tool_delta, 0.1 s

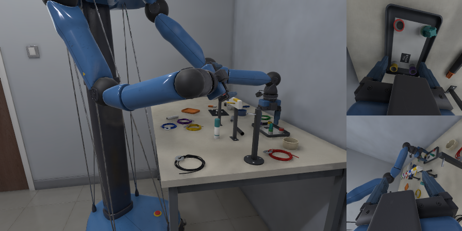R 168 92 697, 58 9 81, 41 83 -39, 94. L 479 357 1034, 0 100 2, -100 0 -10, 85. Base. Camera 392, -1 28 96, 100 3 0

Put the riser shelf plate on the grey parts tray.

R500500500500500500500 L499501463500500500509
